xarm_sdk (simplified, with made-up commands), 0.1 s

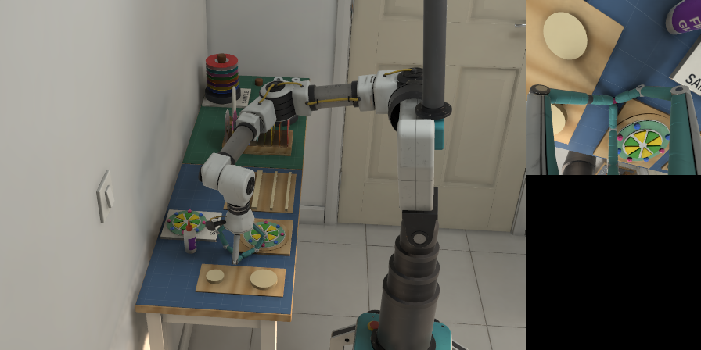R 480 123 740, 1 -8 -100, 6 -99 8, 5, tips 0 -7 166, 10 5 167, -9 4 167. Base. Camera 109 1666 2099, 16 -81 -56, -98 -20 0
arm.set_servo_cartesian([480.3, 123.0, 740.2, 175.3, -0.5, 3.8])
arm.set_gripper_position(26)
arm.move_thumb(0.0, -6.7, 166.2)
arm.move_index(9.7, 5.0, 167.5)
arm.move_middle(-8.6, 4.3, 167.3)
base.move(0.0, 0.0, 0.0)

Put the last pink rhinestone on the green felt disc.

arm.set_servo_cartesian([480.0, 123.1, 741.3, 175.3, -0.4, 3.7])
arm.set_gripper_position(0)
arm.move_thumb(0.0, -2.7, 164.1)
arm.move_index(-0.3, 1.0, 162.4)
arm.move_middle(0.4, 0.3, 162.3)
